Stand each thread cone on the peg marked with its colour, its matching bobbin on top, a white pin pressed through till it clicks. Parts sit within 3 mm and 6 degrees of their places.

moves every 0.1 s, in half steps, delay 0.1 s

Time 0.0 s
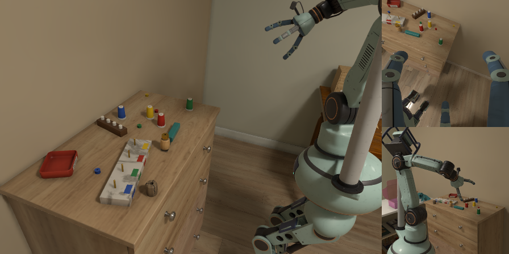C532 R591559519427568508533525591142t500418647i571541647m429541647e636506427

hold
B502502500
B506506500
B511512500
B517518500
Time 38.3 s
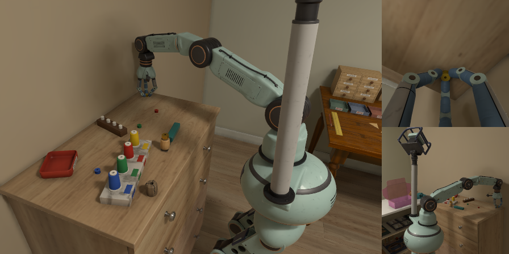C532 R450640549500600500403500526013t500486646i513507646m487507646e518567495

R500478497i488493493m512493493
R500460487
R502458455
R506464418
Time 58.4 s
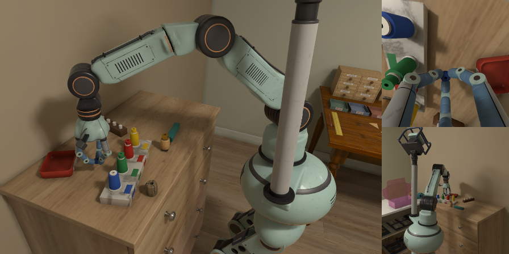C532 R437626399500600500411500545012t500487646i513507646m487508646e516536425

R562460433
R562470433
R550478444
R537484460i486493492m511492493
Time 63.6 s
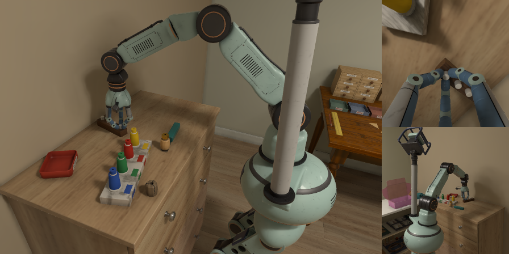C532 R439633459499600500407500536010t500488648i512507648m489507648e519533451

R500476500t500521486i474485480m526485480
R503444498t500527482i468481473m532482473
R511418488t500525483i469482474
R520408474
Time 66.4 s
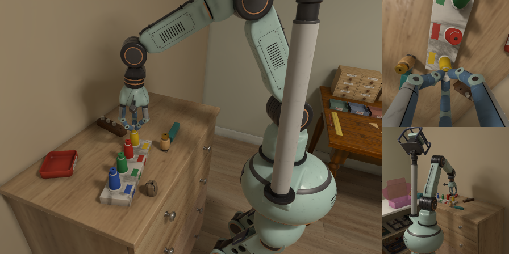C532 R459616432494600502407494536006t500491645i511507646m490506646e540515441

hold
R500510500t500512493i483490489m517490489
R500502500t500500501i499500500m501500500
R500500500t500498500i501501500m498501500
R500496500t500496500i503502500m497502500
R500480500t500492500i506503500m494503500
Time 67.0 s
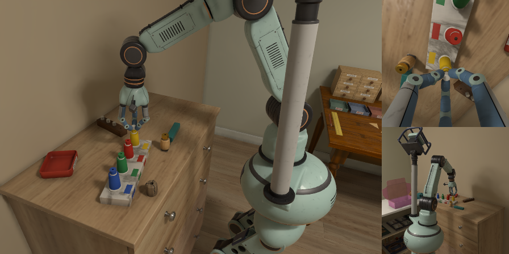C532 R459616432495600502407495536011t500489646i513508647m488507647e540515441

R497462505t500490500i507503500m493503500
R478466527t500493500i504501500m495502500
R457484552499500498500t500497500i501500500m498501500
R444512565499500496500
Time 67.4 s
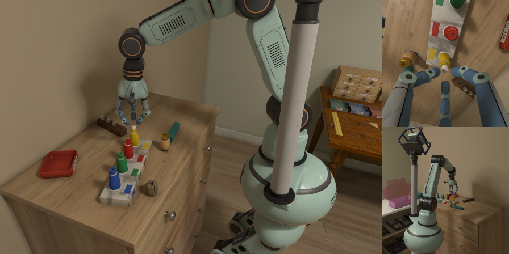C532 R457610434495600502407495536025t500480646i519511647m482510647e541515441

R442534565499500496500
R443546563
R446548564499500498500
R447550562
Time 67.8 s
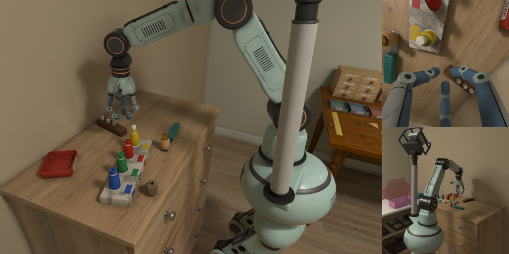C532 R445616448498600501407498536025t500479646i518510646m482510647e528523446

R448548560500500500500
R459538548502500499500
R472528535
R485514517500500500500
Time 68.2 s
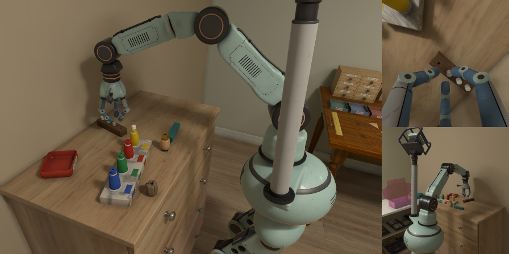C532 R433627462500600500407500536025t500479646i518510646m482510647e515537452

hold
hold
hold
R500514500
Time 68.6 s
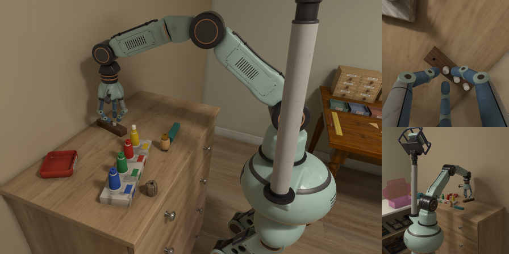C532 R432628463500600500407500536025t500479646i518510646m482510647e515538453

R498526501t500503500i497498500m503498500
R498526501t500506498i492496497m508495497
R500518500t500504500i496498500m504498500
R500512500t500503501i497498501m503498501
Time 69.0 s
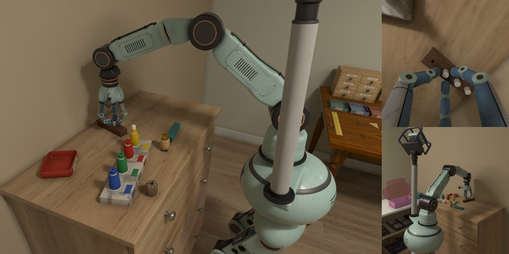C532 R432632463500600500407500536016t500483645i514508645m486508645e513540453

R500506500t500502501i498499501m502499501
Rt500504500i497498500m504498500
Rt500505500i495498500m505498500
Rt500500501i500501500m504498500
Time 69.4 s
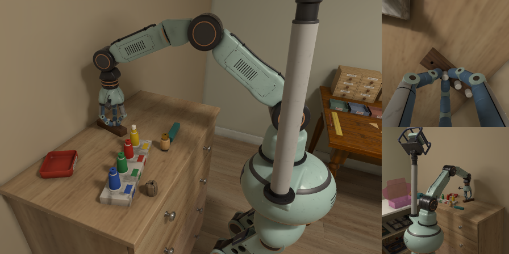C532 R432633463500600500407500536012t500486646i512507647m488507647e513540453

Rt500504498i494497497m506496497
R502500499t500514491i482489487m518489487
R500478500t500523485i471483477m528484477
R500446497
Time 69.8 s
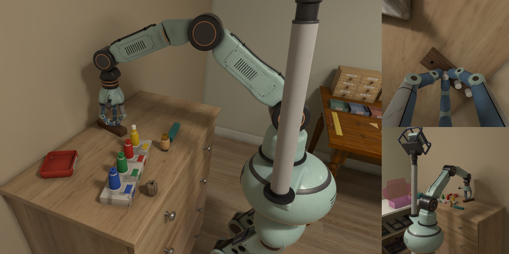C532 R432632463500600500407500536007t500488646i511506646m490505646e514539453

R507422487t500517491i478487485m521488485
R516412472t500516491
R529432446
R540460422
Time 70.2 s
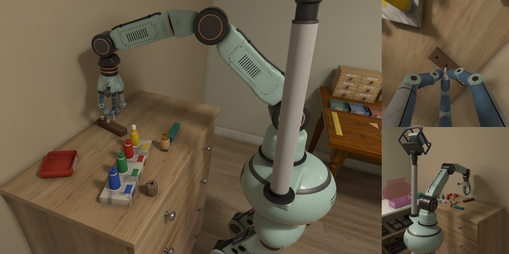C532 R434616459500600500407500536007t500488646i510506646m491505646e520531449

R546476410
R548482406
R549486407t500519489i476485482m523487482
R549486407t500521487i473484479m526485479
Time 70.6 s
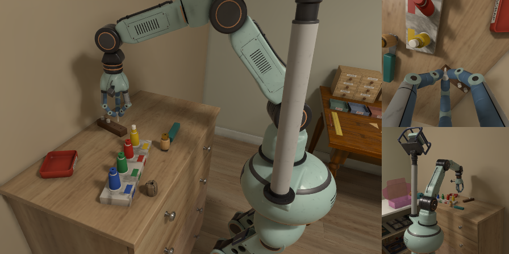C532 R444610439500600500407500536007t500488646i511506646m491505646e530522442

R549486407t500522486i472483477m527484478
R547486411t500524485i470483475m528484476
R537488427
R527492448t500523485
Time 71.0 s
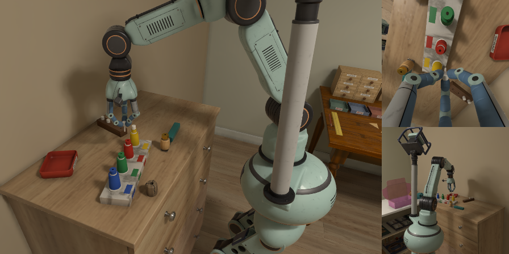C532 R455607420500600501407499536006t500488645i510506646m491505645e537517436

R514496473
R504500492
hold
hold
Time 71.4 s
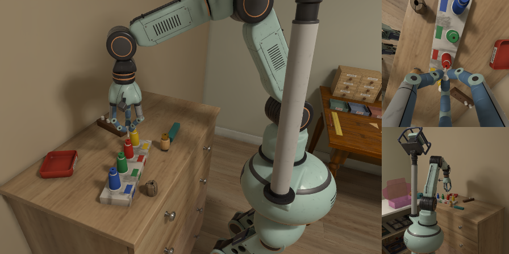C532 R457607414500600500407500536006t500489645i510506646m491505645e538516435

R498508501
R497516500503500500500
R497520500
R497518500503500500500
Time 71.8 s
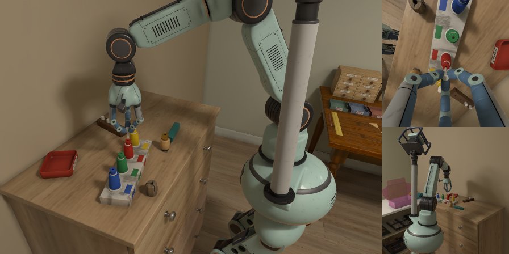C532 R457608414500600501407500536006t500489645i510506646m491505645e537517435

R498518501i471482475
R500518500
R500518500
R500520500
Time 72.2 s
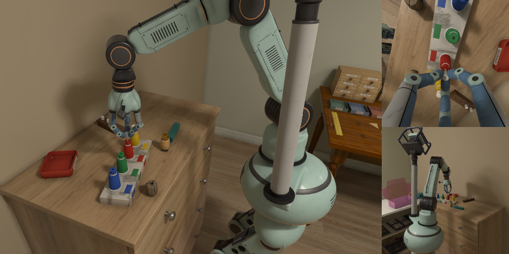C532 R457613414500600502407499536006t500489645i510506645m491505645e536518434

R500524500
R500522500
R500526500
R500530500
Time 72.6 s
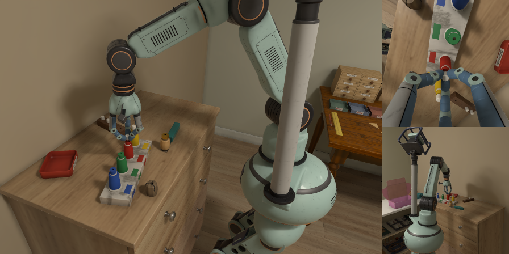C532 R457615414499600502407499536006t500489645i510506645m491505645e535518434

R500520500
R500520500
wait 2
R500510500t500512494i483491490m516491491
R500502500t500500501i499500500m501500500
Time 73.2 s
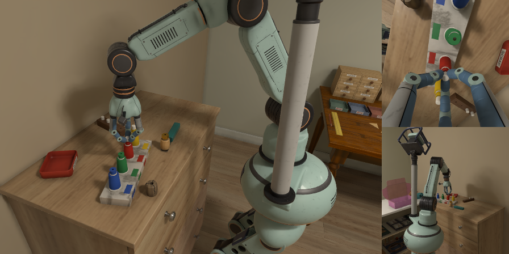C532 R457616414499600502407499536006t500488645i511506645m491505645e534519434

R500500500t500498500i502501500m499501500
R500496500t500496500i503502500m497501499
R498476501t500493500i506503500m494503500
R495456509498500501500t500492500i506504500m492504500
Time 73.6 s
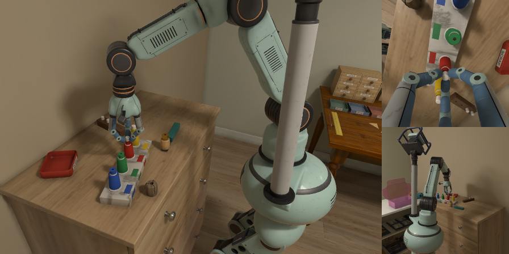C532 R457615415500600502407499536013t500485646i513508646m488507645e535519434

R477466542t500495500m494504501
R457488575t500499500i501501500m498502501
R446512589t500501501i500500501
R444526591
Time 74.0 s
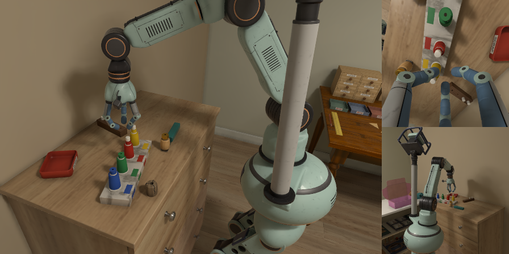C532 R449611428500600501407499536025t500479646i518511646m482510646e531521439

R446530589
R446530589500500500500
R446532589
R446532589
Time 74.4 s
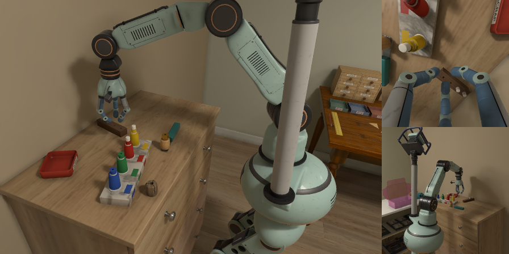C532 R438616445500600501407500536024t500480647i518510647m483510646e523527444

R447534588498500501500
R449536584
R463536566
R476534540
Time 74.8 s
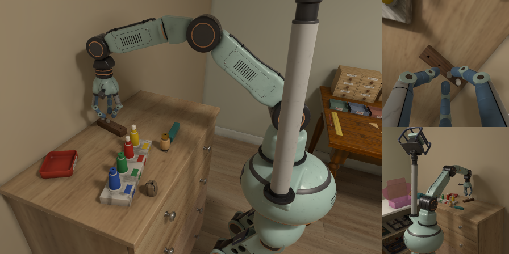C532 R427624464500600499407501536024t500480647i518510647m483510646e512541452

R489520519
hold
R500500500
hold
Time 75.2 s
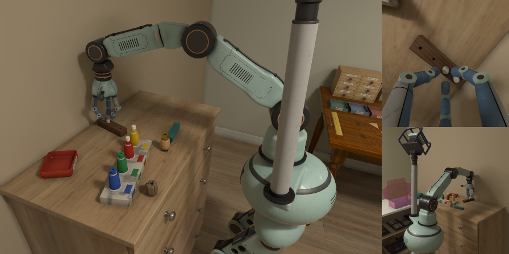C532 R425628468500600500407500536024t500480647i518510647m483510646e509546455

R499502498
R499512498
R500524500t500501500i499499500
R500526500t500507497i491495496m508495497
R500520500t500505500i496497500m503498500
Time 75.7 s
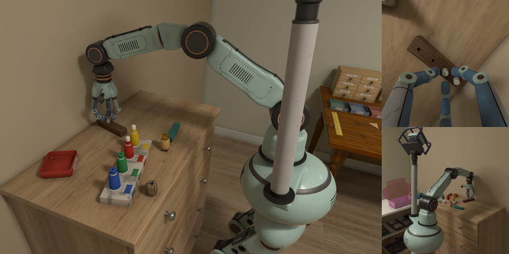C532 R425630468500600500407500536024t500480647i518510647m483510646e509547455

R500512500t500504500i496498500m503498500
Rt500502502i499499502m501499502
Rt500504501i497498501m502498501
Rt500504500i496498500m503498500
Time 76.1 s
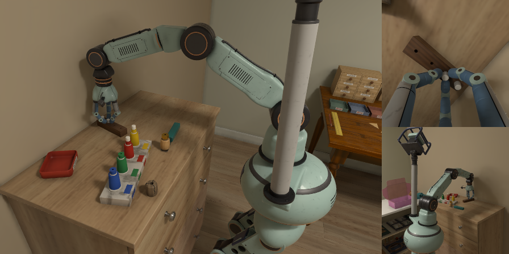C532 R425633468500600500407500536013t500486647i513507647m487508647e508548455

Rt500506500i495497500m505497500
Rt500507497i492496496m507496496
R498500501t500516490i480489486m519489487
R500480500t500524483i470483475m529483476
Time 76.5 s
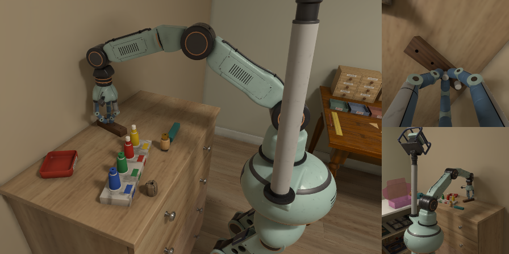C532 R425633468500600500407500536009t500488648i511506648m488507648e508548455

R500450497t500525483i469482473m531482474
R507424487
R513414472
R525432444
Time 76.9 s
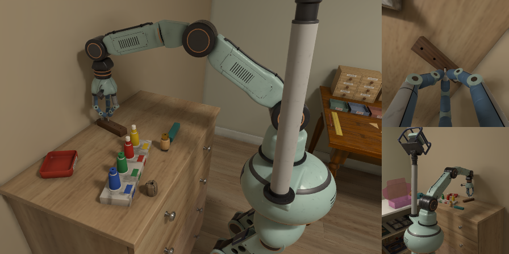C532 R425621466500600500407500536006t500490646i509506646m489506646e512542453

R536462423
R540480409
R542486405
R542490405
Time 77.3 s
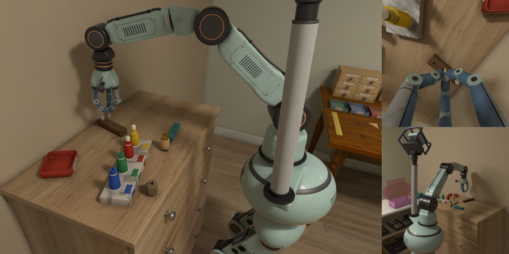C532 R433612449499600500407499536006t500490646i509506646m489506646e520531445

R542490402
R541490404
R542490405
R542490405
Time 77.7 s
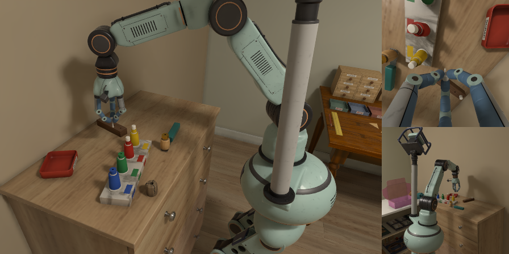C532 R441610430499600500407499536006t500490646i509506646m489506646e526525439

R542490405
R542490405
R541492411
R532492428
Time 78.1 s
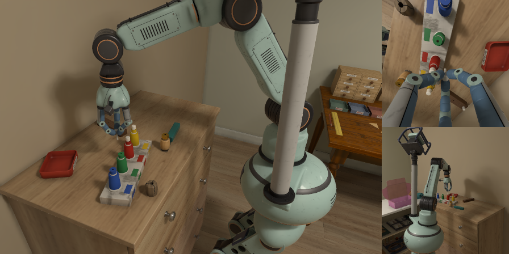C532 R452608406499600500407499536006t500490646i509506646m489506646e533520430

R521494450
R510498474
hold
hold
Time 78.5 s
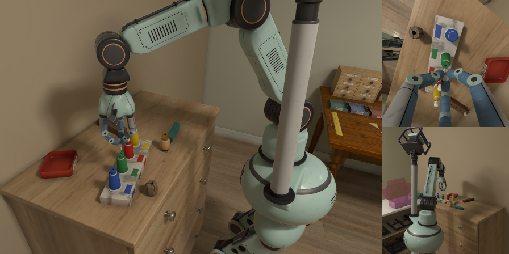C532 R456607397499600500407499536006t500490646i509506646m489506646e534519428

hold
R500508500501500502500
R499516498502500506500
R499518498
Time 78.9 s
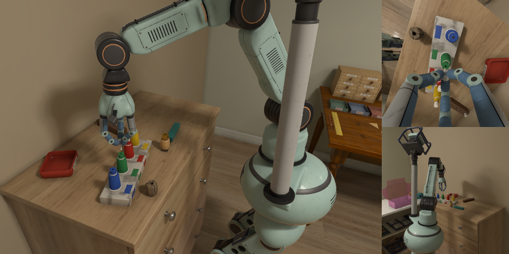C532 R456608397499600500407499536006t500490646i509506646m489506646e534519428

R499518498
R499518498
R500518500t500523485m531483474
R500518500
